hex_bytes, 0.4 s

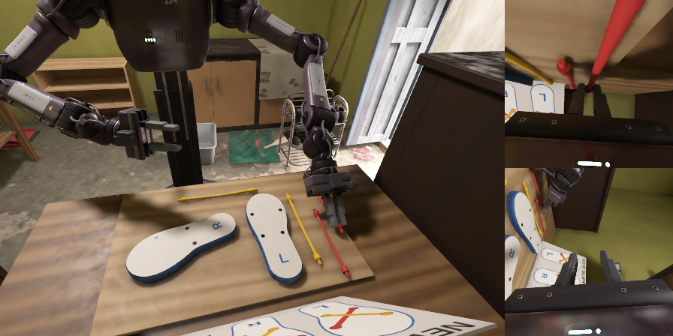R -167 294 484, 96 -8 -27, -2 -98 22, 36. L 228 475 407, 18 56 -81, 97 3 24, 12. Camera 511, 2 61 79, 100 -3 0

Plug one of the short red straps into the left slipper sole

8137E78116FE82A6DFAC77977225E58C890A4FBFFF
